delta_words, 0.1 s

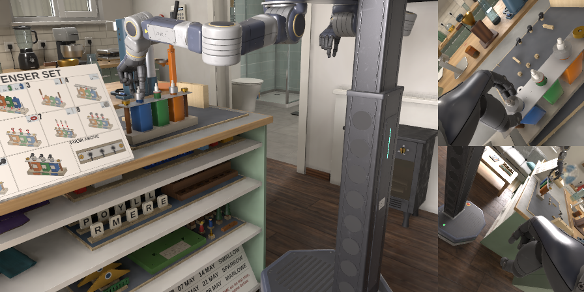R 506 153 1719, 0 100 0, -67 0 -74, 18, tips 15 24 124, 15 70 126, 7 43 74, -10 40 66, -21 39 59. L -265 208 1186, 1 100 0, 53 -1 -85, 35, tips 15 -22 124, 24 -72 125, 7 -72 125, -10 -42 57, -22 -41 52. Base. Camera 1247, -1 32 95, 100 3 0

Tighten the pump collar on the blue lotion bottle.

R right 0 close 1t500500500i500500500m500500500r500500500l500500500 L away 1 ccw 21 open 1t500500500i500499500m500500500r500501506l501501505 B500500500
